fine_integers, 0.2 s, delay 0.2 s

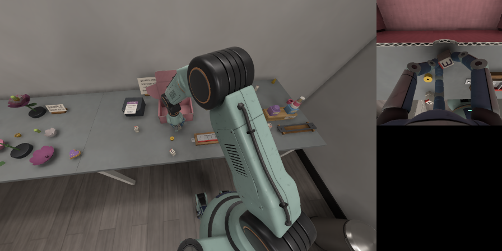R 459 236 31, 0 -1 -100, -49 -87 1, 18, tips 0 -8 146, 31 18 148, -7 4 146. Base. Head -6 57. Camera 41 203 700, 54 -5 -84, -10 -100 0
45940,23647,3103,30292,-7934,19,1838,0,-767,14618,3073,1771,14805,-733,416,14606,0,0,0,-978,10017

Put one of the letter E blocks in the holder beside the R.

45009,21275,8928,30954,-6496,763,341,0,-417,14518,2764,1560,14757,-567,309,14523,5,-9,0,-973,10018
